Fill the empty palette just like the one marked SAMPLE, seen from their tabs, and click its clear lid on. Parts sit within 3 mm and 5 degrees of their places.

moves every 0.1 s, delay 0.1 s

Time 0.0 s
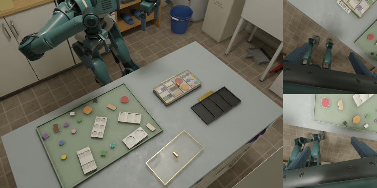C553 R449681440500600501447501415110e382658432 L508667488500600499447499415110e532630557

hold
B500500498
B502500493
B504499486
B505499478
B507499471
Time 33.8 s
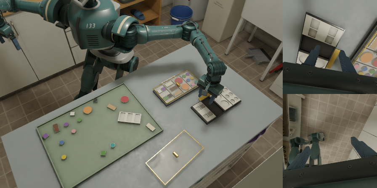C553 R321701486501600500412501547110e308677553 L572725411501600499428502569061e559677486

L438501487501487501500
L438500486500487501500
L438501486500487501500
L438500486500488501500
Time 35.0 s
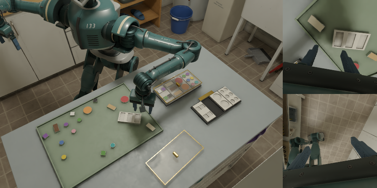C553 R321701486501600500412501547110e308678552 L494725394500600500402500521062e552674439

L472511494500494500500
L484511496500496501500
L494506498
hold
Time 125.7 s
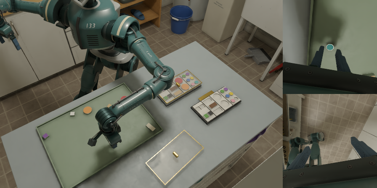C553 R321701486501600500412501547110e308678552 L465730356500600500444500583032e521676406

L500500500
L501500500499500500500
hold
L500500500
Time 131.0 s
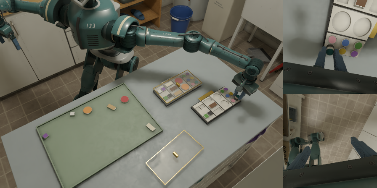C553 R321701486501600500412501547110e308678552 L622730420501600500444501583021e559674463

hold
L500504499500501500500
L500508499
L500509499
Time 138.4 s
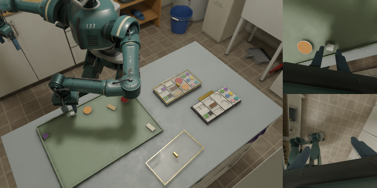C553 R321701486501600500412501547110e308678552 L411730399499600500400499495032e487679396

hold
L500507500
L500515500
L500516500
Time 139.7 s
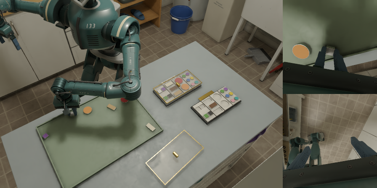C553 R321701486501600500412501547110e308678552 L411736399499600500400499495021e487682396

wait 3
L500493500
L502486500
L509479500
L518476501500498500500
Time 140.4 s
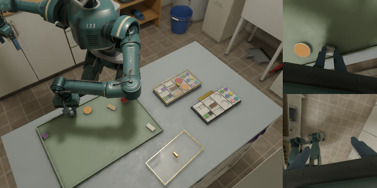C553 R321701486501600500412501547110e308678552 L411733399499600500400499495021e488679396

L532480501500497500500
L544488502500496499500
L556494502500494499500e554494513
L564498503500494500500e564495522
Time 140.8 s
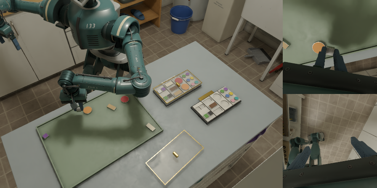C553 R321701486501600500412501547110e308678552 L424726399499600499400499491021e500677398

L568500503501494500500e567498530
L568500503501493499500e563497536
L568501504501493499500
L568501504500494499500
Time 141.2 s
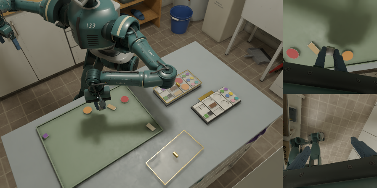C553 R321701486501600500412501547110e308678552 L455725400499600499402499480021e533675415

L568501503500494499500
L568500502500493500500
L568500503501493500500
L568500503501494499500
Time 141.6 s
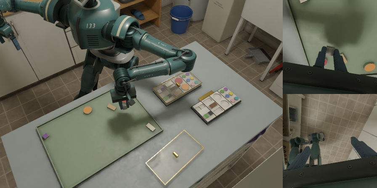C553 R321701486501600500412501547110e308678552 L484725401499600499404499471021e553673441

L567500502500494499500e521495560
L567500502500493499500e514499555
L567500503500493500500e508498550
L568501503500493500500e504498543
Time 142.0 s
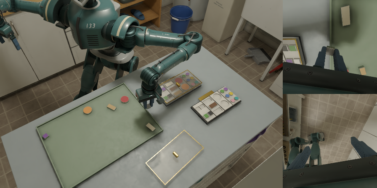C553 R321701486501600500412501547110e308678552 L509725402500600499407499463021e559671460

L568500502500494499500e502497537
L567500502500494499500e500499527
L567500502500493499500e499500521
L566501502500493499500e499498513
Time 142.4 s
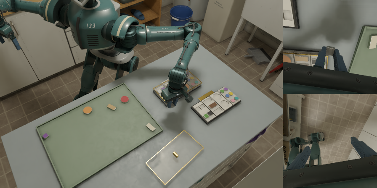C553 R321701486501600500412501547110e308678552 L542725403500600500412499453021e560671478

L560503502500494499500e499498507
Re500500500 L551505501500495499500e500501502
L537510500
L524514499500498500500
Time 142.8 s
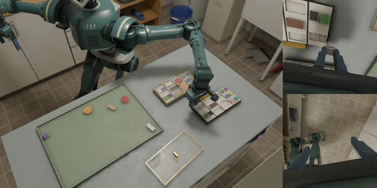C553 R321700486501600500412501547110e308678552 L566727405500600500416500446021e560671480

L512510499
L503503499
hold
hold
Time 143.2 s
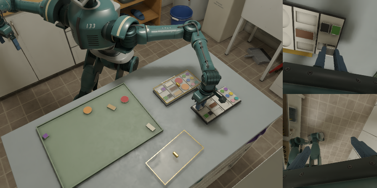C553 R321701486501600500412501547110e308678552 L571730405500600500416500445021e560671479

hold
L499503499
L499507499500499500500
L499508499
L500506500
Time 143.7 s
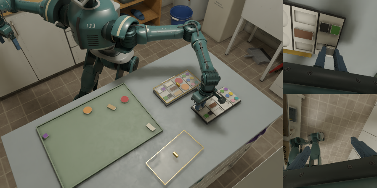C553 R321701486501600500412501547110e308678552 L570732404500600500417500444021e560671479

L500505500
L500505500
hold
hold
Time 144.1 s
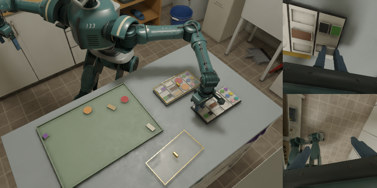C553 R321701486501600500412501547110e308678552 L570734404500600500417500444021e560672479

L500501500500500500514
L500501500500500500504
L500500500
L500494499
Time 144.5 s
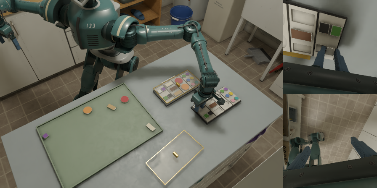C553 R321701486501600500412501547110e308678552 L570734404500600500417500444027e560672479

L499486499
L493482497500499500500
L485483495500498500507
L473489489500498500500
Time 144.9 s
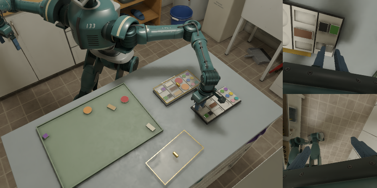C553 R321701486501600500412501547110e308678552 L569729404500600500417500444025e560671479

L463496484500497500500e501503486
Re500500500 L453500480500495500500
L447500478500494500500
L443500477500494500500
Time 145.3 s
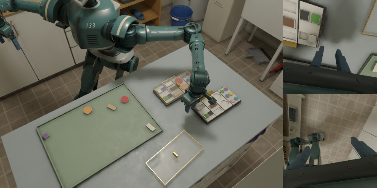C553 R321701486501600500412501547110e308678552 L551727396500600499421500439032e560672470

L442500476500495500500
L443500476500495500500
L444500476500494500500
L450501479499495500500
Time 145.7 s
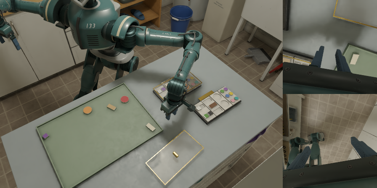C553 R321701486501600500412501547110e308678552 L527726386501600500426500433032e557672453

L458502482499496501500
L469507487500497501500
L479512491500498500500
L490510496
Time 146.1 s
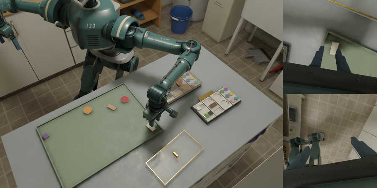C553 R321701486501600500412501547110e308678552 L510729379500600500430500429032e553673441

hold
L500500500
hold
hold
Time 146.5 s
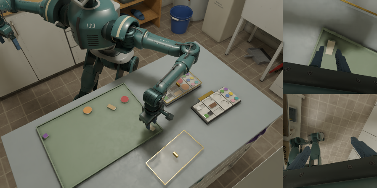C553 R321701486501600500412501547110e308678552 L509730379500600499430500428032e553673441

L500507500
L500515500
L500516501500499500500
L500511500
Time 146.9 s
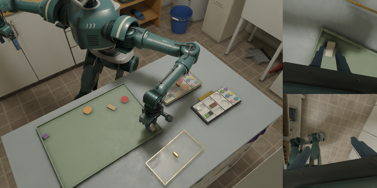C553 R321701486501600500412501547110e308678552 L509734379500600499430500428032e553673441

L500505500
hold
hold
L500500500500500500480
hold
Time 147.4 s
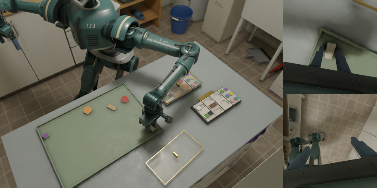C553 R321701486501600500412501547110e308678552 L509736379500600499431499428032e553673440

hold
hold
hold
hold
L500493500
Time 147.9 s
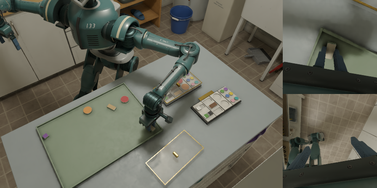C553 R321701486501600500412501547110e308678552 L509736379500600499431499428021e553673440

L501486501500501500500
L507479504500505500500
L516477508500511500500
L527483514500519501500
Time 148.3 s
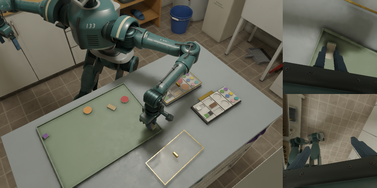C553 R321701486501600500412501547110e308678552 L511730380500600499427499431021e554672444

L538492519501526501500e512498533
L548498524501532500500e512500541
L555500528500537500500e510500546
L558500530500540500500
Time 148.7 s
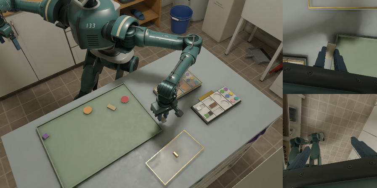C553 R321701486501600500412501547110e308677552 L528726389499600499406499466021e559672461

L558500529500541500500
L558500529501541499500
L558500529500541499500e499499535
L558500530500540499500e498501532
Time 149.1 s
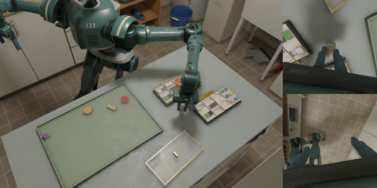C553 R321701486501600500412501547110e308678552 L550726400500600500401500517021e560670475

L557500529500540499500e497501527
Re500499501 L552500526500536500500e498501519
L544502521500531500500
L532507515500523499500
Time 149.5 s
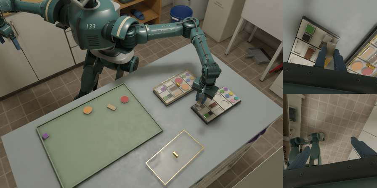C553 R321701486501600500412501547110e308678552 L576726413500600500429500571021e559671487

L521512510500515499500
L510509505500508499500
hold
L500500500
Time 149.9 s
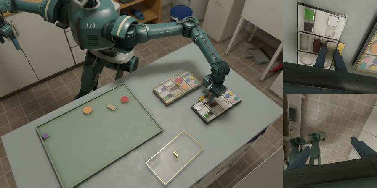C553 R321701486501600500412501547110e308678552 L584730417501600500444501583021e559672488

hold
hold
L500504500
L500507500
L500508500
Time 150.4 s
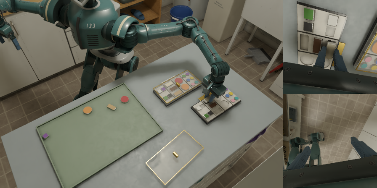C553 R321701486501600500412501547110e308678552 L584731417501600500444501583021e559672488

L500506500
L500505500
L500505500
hold
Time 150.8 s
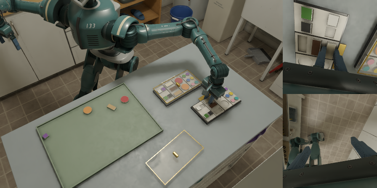C553 R321701486501600500412501547110e308678552 L584734417501600500444501583021e559673488

hold
hold
L500501500500500500515
L500501500500500500504
L500497500
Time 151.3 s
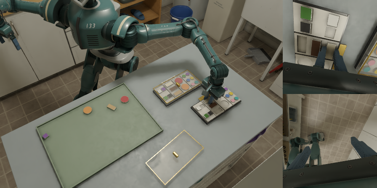C553 R321701486501600500412501547110e308678552 L584734417501600499445501583026e559673488

L501490500
L496483499
L488478497
L476481494500499500503
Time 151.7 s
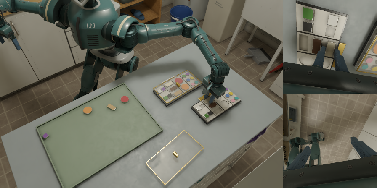C553 R321701486501600500412501547110e308678552 L583729416501600499445501583025e559671489

L463490491500498500500e500500500
L451498488500498500500
L441500485500498500500
L435500485500497501500
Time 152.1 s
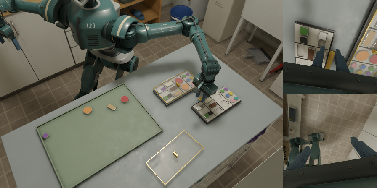C553 R321701486501600500412501547110e308678552 L569725413501600499443502582028e559671489

L434500485500497501500e503501479
L434500484500497501500e503503471
L434500483e502501463
L434500484500498500500e500502456
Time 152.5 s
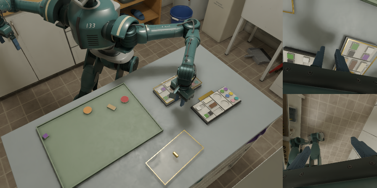C553 R321701486501600500412501547110e308678552 L541725406501600499439501579028e560670480

L434500484500497500500e498504451
L435500484500497501500
L435500484500497501500
L434500484500497500500
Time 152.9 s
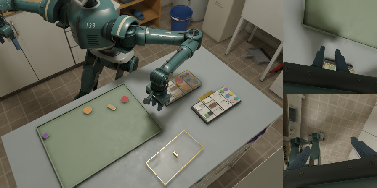C553 R321701486501600500412501547110e308677552 L510725399501600499436501577028e557672453

L434500483500497500500
L434501483500497501500
L435500483500497501500
L435500484
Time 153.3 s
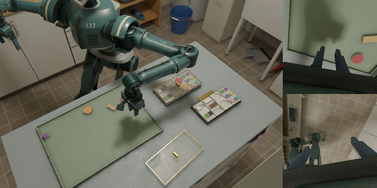C553 R321701486501600500412501547110e308677552 L485725393501600500433501574028e548673433

L434500484499498500500
L434500483499497500500e447502454
L434499483499497501500
L434499483500497501500
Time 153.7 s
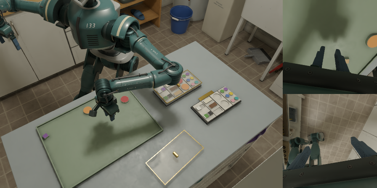C553 R321701486501600500412501547110e308678552 L456725386501600500431501572028e527676410

L433500484500497501500
L434501483
L434500483499498501500
L434500483499497501500
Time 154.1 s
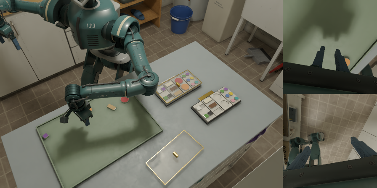C553 R321701486501600500412501547110e308678552 L425725379500600500428500569028e494677397

L434500483499497501500e432495497
L438502483499498501500
L445504485499498501500
L457509488
